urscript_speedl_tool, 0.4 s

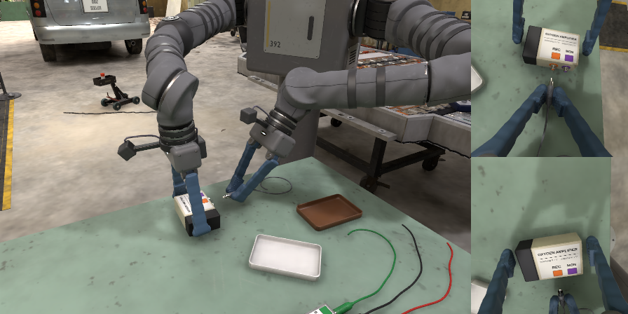R -88 409 557, 7 100 4, -43 0 90, 119. L 6 402 609, -52 82 -24, -43 0 90, 9. Camera 438, 0 46 89, 100 -1 0

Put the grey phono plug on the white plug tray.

speedl(in_tool([0.008, 0.034, -0.155, 0.00, 0.00, 0.00]), a=5) # right
rq_move(0) # right
speedl(in_tool([0.032, -0.162, -0.071, 0.09, -0.08, -0.14]), a=5) # left
rq_move(255) # left
